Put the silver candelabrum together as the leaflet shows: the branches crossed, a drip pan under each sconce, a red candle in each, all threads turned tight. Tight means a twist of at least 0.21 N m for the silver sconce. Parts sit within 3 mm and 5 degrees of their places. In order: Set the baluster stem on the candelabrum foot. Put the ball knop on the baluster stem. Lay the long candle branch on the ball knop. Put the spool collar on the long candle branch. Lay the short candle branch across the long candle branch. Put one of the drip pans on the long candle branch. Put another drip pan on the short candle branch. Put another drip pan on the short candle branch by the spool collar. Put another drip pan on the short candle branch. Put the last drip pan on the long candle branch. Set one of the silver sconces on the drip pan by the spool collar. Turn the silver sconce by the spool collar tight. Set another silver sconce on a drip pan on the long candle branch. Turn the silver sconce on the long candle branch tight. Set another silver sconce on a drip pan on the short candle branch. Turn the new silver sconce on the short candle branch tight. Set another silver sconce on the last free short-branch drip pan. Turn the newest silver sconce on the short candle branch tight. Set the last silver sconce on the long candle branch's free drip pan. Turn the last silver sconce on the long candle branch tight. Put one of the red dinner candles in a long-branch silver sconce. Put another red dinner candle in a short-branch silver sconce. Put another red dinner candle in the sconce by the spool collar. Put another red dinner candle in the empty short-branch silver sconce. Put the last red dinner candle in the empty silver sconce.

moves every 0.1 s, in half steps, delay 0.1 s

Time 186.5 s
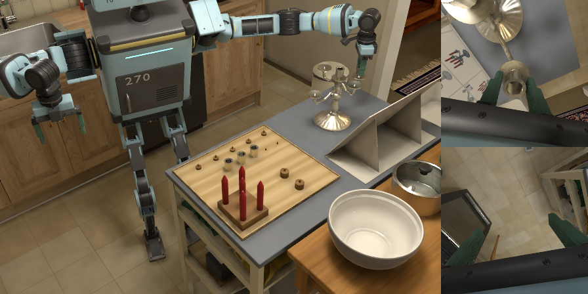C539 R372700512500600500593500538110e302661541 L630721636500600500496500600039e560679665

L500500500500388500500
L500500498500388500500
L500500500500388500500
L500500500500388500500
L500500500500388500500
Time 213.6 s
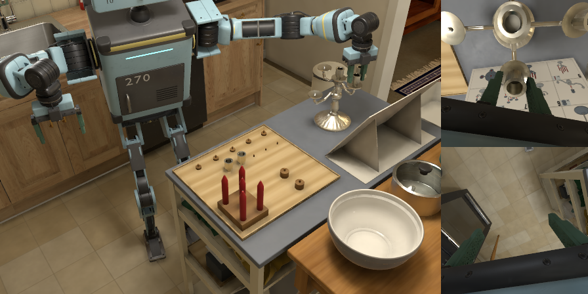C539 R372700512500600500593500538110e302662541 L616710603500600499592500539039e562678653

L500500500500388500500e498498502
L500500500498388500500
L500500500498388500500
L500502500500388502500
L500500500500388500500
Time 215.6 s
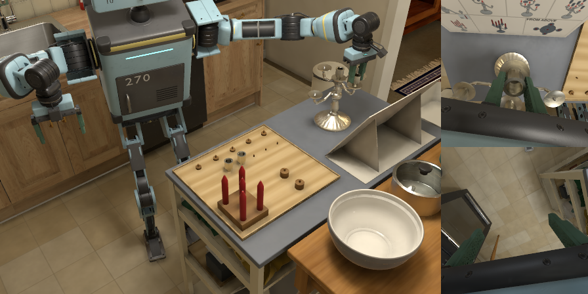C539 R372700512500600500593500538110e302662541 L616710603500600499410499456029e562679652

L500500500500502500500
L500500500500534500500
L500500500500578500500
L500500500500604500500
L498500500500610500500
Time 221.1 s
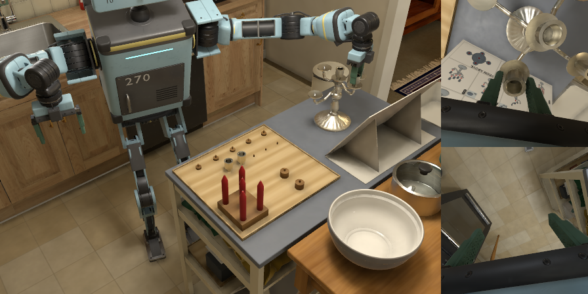C539 R372700512500600500593500538110e302662541 L616710603500600499543500591039e562678653

L500500500500388500500
L498500500500388500500e500496504
L500500500500388500500
L500500500500388500500
L500500500500388500500
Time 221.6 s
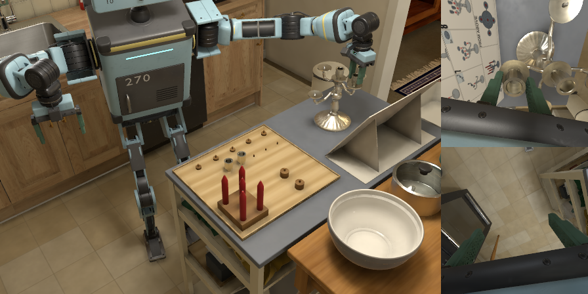C539 R372700512500600500593500538110e302662541 L616710603500600500443500582039e562678652

L500500500500388500500
L500500500500388500500
L500500500500388498500
L500500500500390498500e500496504
L500500500500398500500
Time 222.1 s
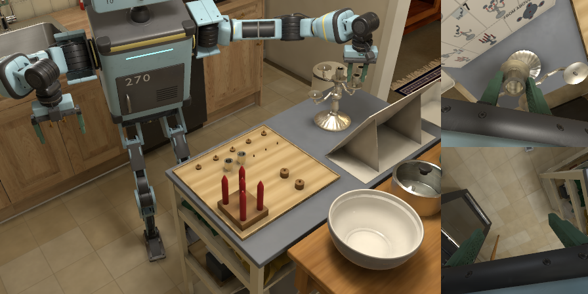C539 R372700512500600500593500538110e302662541 L616710603500600500400500493039e562679652

L500500500500418500500
L500502500500454500500
hold
L500498500
L500498500500500500461
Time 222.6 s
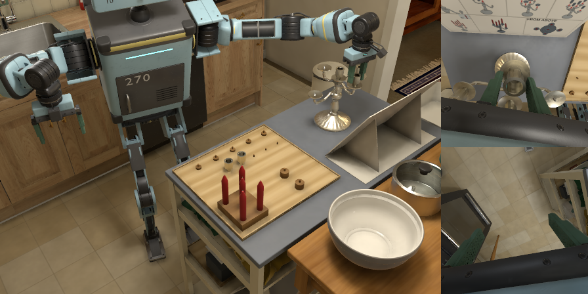C539 R372700512500600500593500538110e302662541 L616710603500600500410500456039e562679652

hold
hold
hold
L500500498500514500500
L500502498500556500500
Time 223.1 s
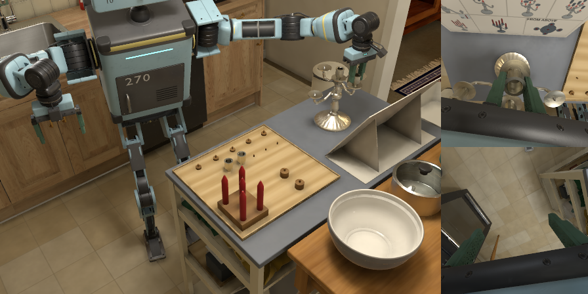C539 R372700512500600500593500538110e302662541 L616710603500600500409500459029e562679652

L500502500500594500500
L500502500500610500500
L500502498500612500500
L500502498500612500500
L498502498500612500500
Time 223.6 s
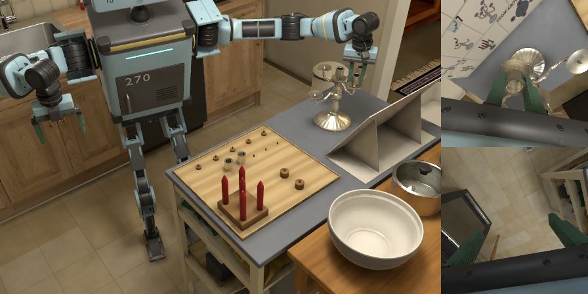C539 R372700512500600500593500538110e302662541 L616710603500600499414500551029e562679652

L498502500500612500500
L498502500500614500500e502492504
L498502500500612500500
L498502500500612500500
L498502500500612500500
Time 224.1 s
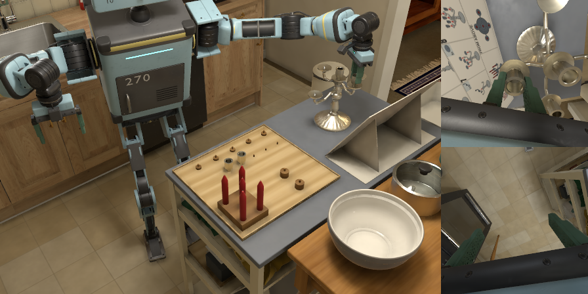C539 R372700512500600500593500538110e302662541 L616710603500600499501501600029e562678653

L498502500500614500500
L498502500500614500500
L498502500500612500500
L498502500500612500500
L498502502500612500500e500492506
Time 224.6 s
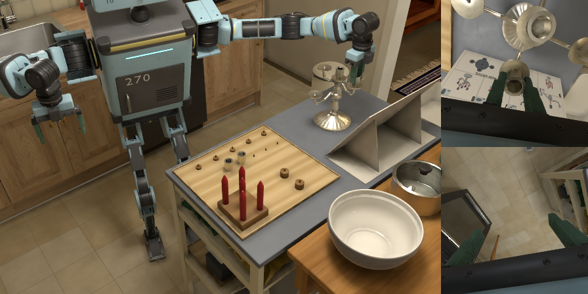C539 R372700512500600500593500538110e302662541 L616710603500600499587501549029e562678653

L498502502500612500500
L498502502500612500500
L498502502500612500500
L500502502500612500500
L500502502500612500500
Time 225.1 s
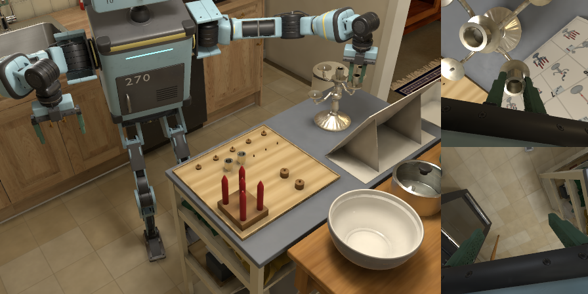C539 R372700512500600500593500538110e302662541 L616710603500600499586500450029e562677653

L500502502500612500500
L500502502500612500500
L500502500500612500500
L500502500500612500500
L500502500500610500500e498492506
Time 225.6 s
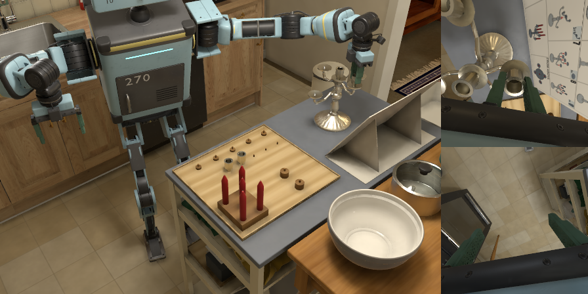C539 R372700512500600500593500538110e302662541 L616710603500600499500499400029e562678653

L500502500500604500500
L500502500500584500500
L500502500500546500500
L500502500500516500500
hold
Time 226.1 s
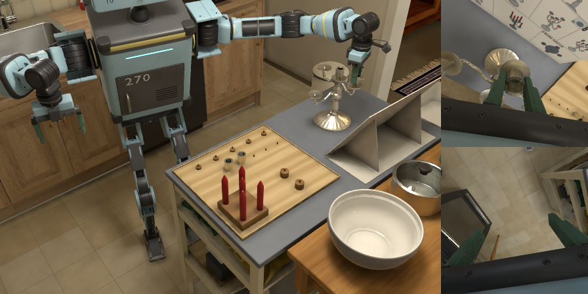C539 R372700512500600500593500538110e302662541 L616710603500600500444499417029e562676653

hold
L500502500500498500510
hold
hold
hold
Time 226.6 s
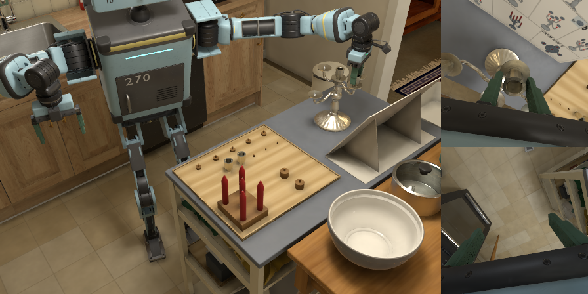C539 R372700512500600500593500538110e302662541 L616710603500600500444500417039e562677653

L500500500500486500500
L500500500500444500500
L500500500500406500500
L500500500500392500500
L500500500500390500500
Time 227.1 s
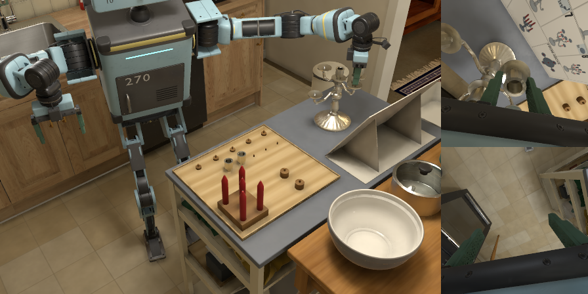C539 R372700512500600500593500538110e302662541 L616710603499600499498499400039e562677653

L500500500500388500500
L500500500500386500500
L500500500500388500500
L500500500500388500500e500496502
L500500498500388500500
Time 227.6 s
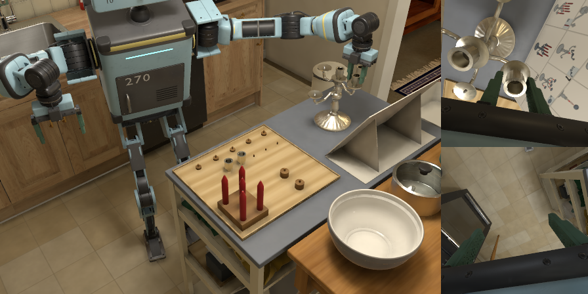C539 R372700512500600500593500538110e302662541 L616711603500600499586500448039e562677653

L500500500500388500500
L500502500500388500500
L500500500500388500500
L500500500500388500500
L500500500500388500500
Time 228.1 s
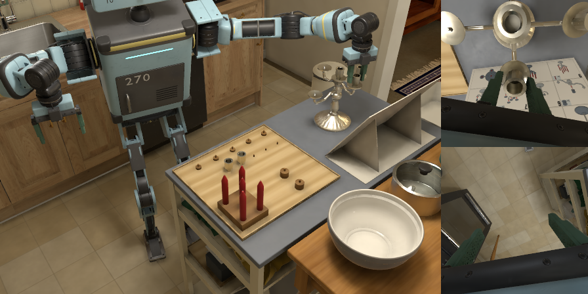C539 R372700512500600500593500538110e302662541 L616710603500600499588500548039e562678653

L500500500500388500500
L500500500500388500500e500494502
L500502500500388502500
L500500502498388500500
L500502500500388500500
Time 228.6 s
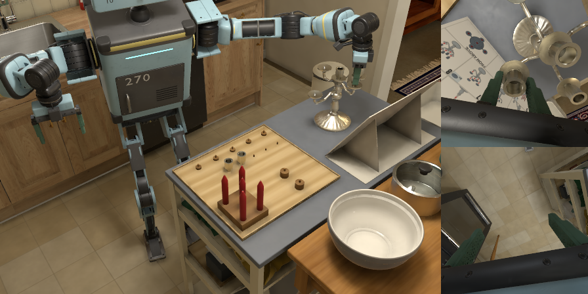C539 R372700512500600500593500538110e302662541 L616711603500600499513501599039e562678653

L500500500500388500500
L500500500500388500500
L500500500500388500500
L500500500500388500500
L500500500500388500500
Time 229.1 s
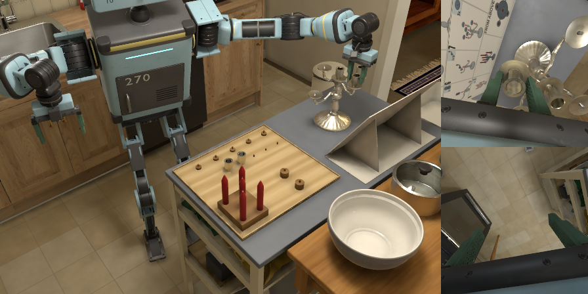C539 R372700512500600500593500538110e302662541 L616711603500600499415500553039e562679653

L500500500500388500500e500496502
L500502500500390500500
L500500500500398500500
L500500500500416500500
L500500500500454500500
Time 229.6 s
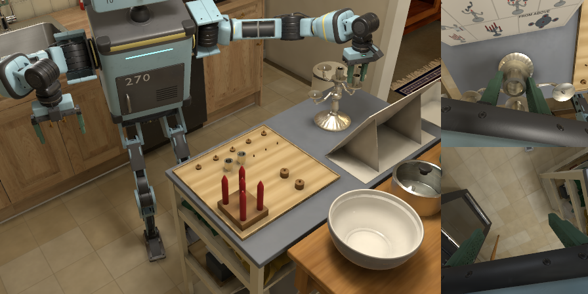C539 R372700512500600500593500538110e302662541 L616711603500600499408499462039e562679652

hold
hold
L500500498500500500461
hold
L500500500
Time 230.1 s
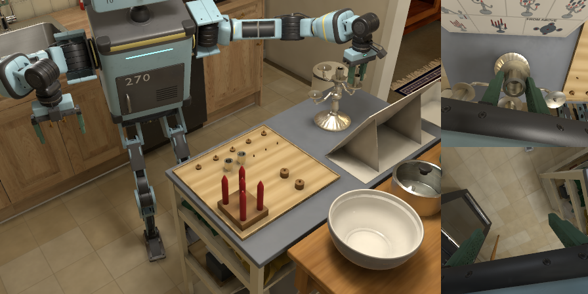C539 R372700512500600500593500538110e302662541 L616711603500600499410499456029e562679652

hold
L500500500500514500500
L500500500500556500500
L500500500500594500500
L500500500500610500500
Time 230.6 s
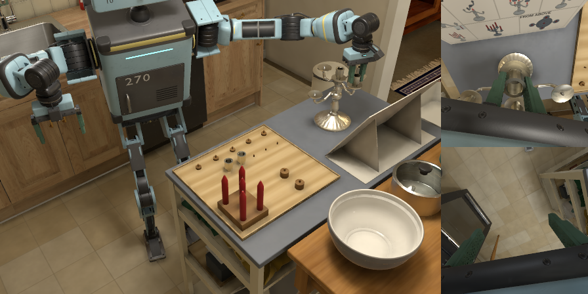C539 R372700512500600500593500538110e302662541 L616711603500600499400500492029e562679652

L500500500500612500500
L500500500500612500500
L500500500500612500500
L500500500500612500500e500492504
L500500500500612500500
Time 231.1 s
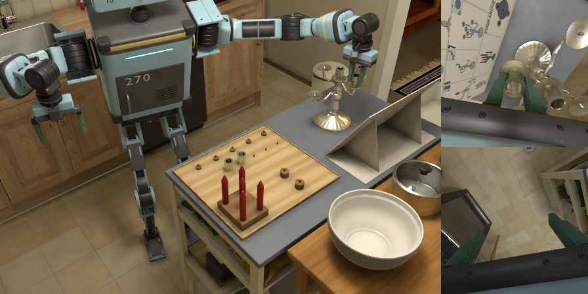C539 R372700512500600500593500538110e302662541 L616711603500600499443500582029e562679653

L500500500500612500500
L500500500500612500500
L500500500500612500500
L500500500500612500500
L500500500500614500500
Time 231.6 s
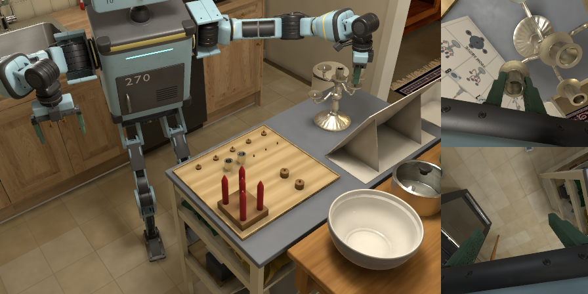C539 R372700512500600500593500538110e302662541 L616711603500600499542501591029e562678653

L500500500500614500500
L500500500500612500500
L500500500500612500500e500492504
L500500500500612500500
L500500500500612500500
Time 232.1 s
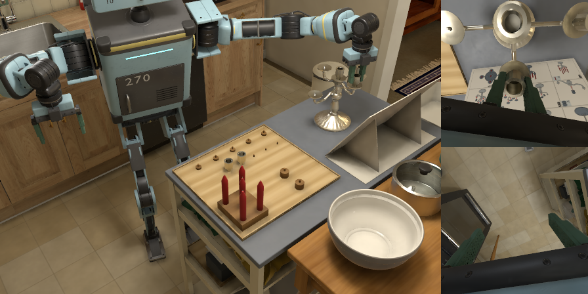C539 R372700512500600500593500538110e302662541 L616711603500600499600500509029e562677653

L500500500500612500500
L500500500500606500500
L500500500500586500500
L500500500500560500500
L500500500500532500500
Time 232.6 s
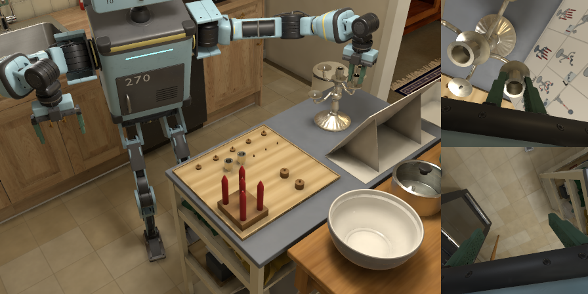C539 R372700512500600500593500538110e302662541 L616711603500600499574500433029e562678653

L500500500500494500500
hold
hold
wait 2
L500500500500498500517
hold
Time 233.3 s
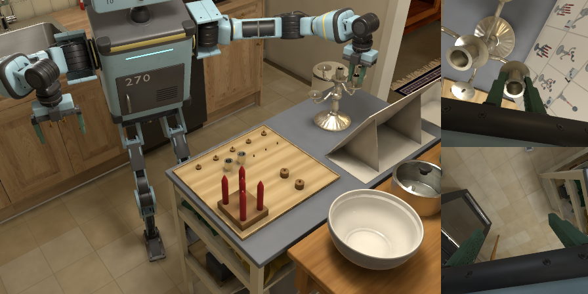C539 R372700512500600500593500538110e302662541 L616711603500600499575500434029e562678653

hold
hold
hold
hold
Re498486504 L483496487500498500500e498488504
L462492470500494500500
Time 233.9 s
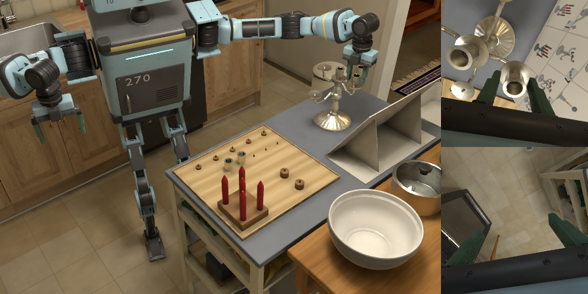C539 R372700512500600500593500538110e302661541 L616711603500600499576500435046e561677653

L441500455500490500500
L427518444502490500500
L422516438500490500500
L420520436498488500500
L418524437498488502500
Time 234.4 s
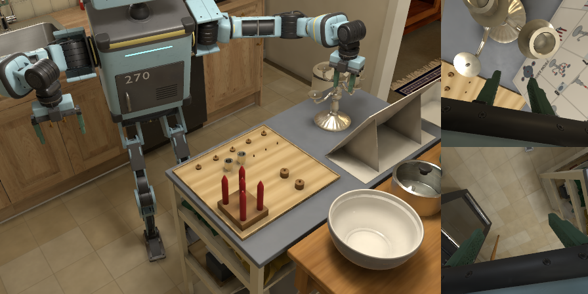C539 R372700512500600500593500538110e302660541 L600712591500600500580500440046e561678654

L416524441500488502500
L415526445500490502500e501508480
L413526451500490500500
L410524463500488500500
L409522477498488502500
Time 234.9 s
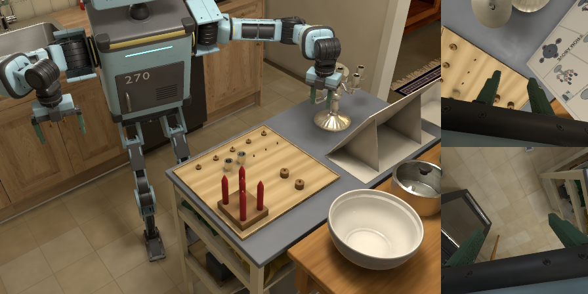C539 R372700512500600500593500538110e302660541 L575720574500600500587500450046e561682648

L409522493498490502500
L408522501500490500500
L405524491500490500500
L403524478500488502500
L402526468500488502500
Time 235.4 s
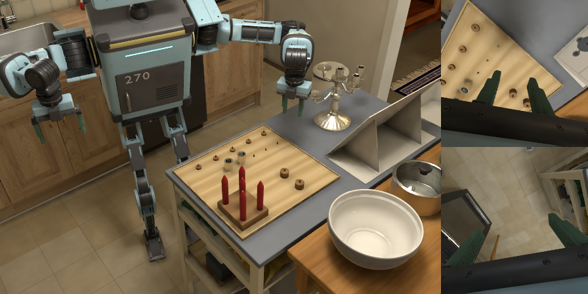C539 R372700512500600500593500538110e302660541 L550726571501600499591499459046e561685646

L406526463500488502500e493522442
L408526461500490502500
L410528459500490500500
L410538459500488500500
L414544461500488500500
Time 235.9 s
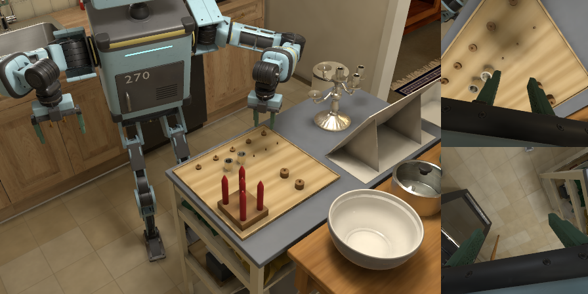C539 R372700512500600500593500538110e302660541 L525734561500600500595500470046e557693628

L426554466500490500500
L442560475500490500500
L465556484500492502500
L484544493500494502500
L494524498498498500500
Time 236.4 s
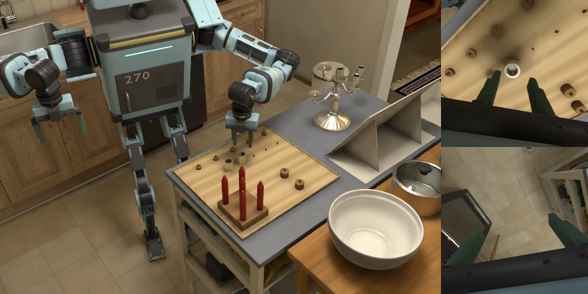C539 R372700512500600500593500538110e302660541 L509748554499600500598501479046e551703618

L498510500
hold
hold
L500514500
L502530502e500504504
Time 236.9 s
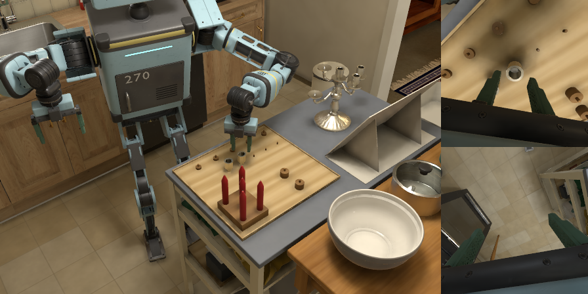C539 R372700512500600500593500538110e302660541 L509750554500600499598500479046e551704619

L500540502
L502540500
L500536500
L500528500
L500514500
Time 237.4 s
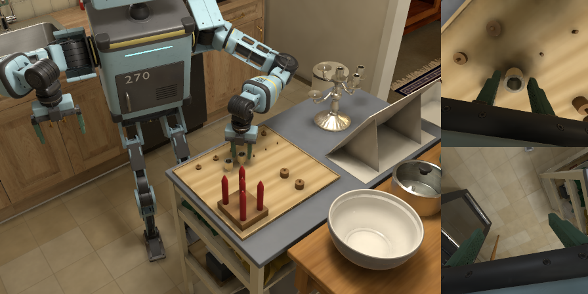C539 R372700512500600500593500538110e302660541 L509760554500600500598500479046e550706620

hold
hold
L500500500500500500460
L500500500500500500460
L500500500500500500461
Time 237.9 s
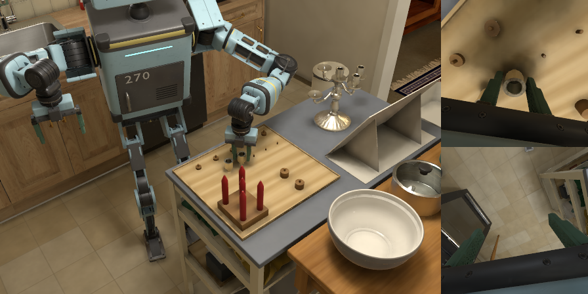C539 R372700512500600500593500538110e302660541 L509761554500600499598500479029e550707620

hold
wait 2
L500484500
L502466502500498500500
L511440509500488500500
L523422521500478500500
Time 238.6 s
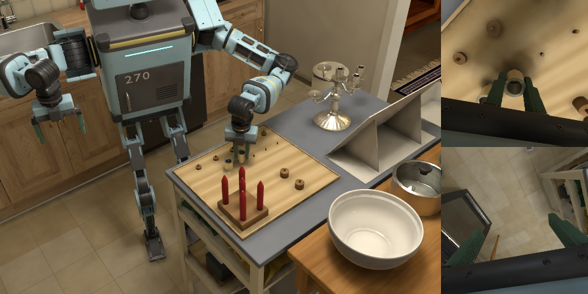C539 R372700512500600500593500538110e302660541 L509756555500600500598500480029e552704621

L542418536500472500500
L557428551502470500500
L563438558502468500500
L568446562500468500500
L572452564500470500500
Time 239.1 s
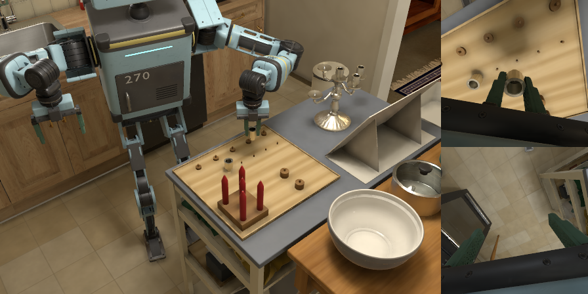C539 R372700512500600500593500538110e302660541 L523737567500600499600500508029e559693637

L572454566502470502500
L572456566502470502500
L574456566500470500500
L572456566500470498500
L572456566500470500500
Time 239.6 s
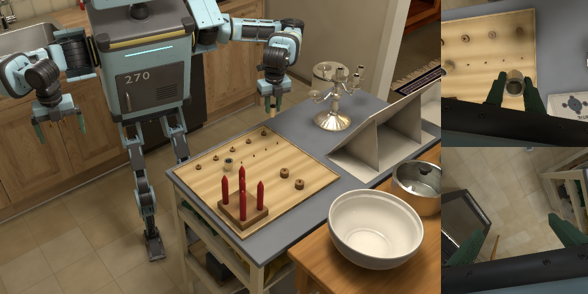C539 R372700512500600500593500538110e302660541 L542725584499600499594501535029e560680661

L572456566502468500500
L574456566502468500500
L574456566500470500500
L574456566500470500500e475468560
L572454566500470498500e477476547
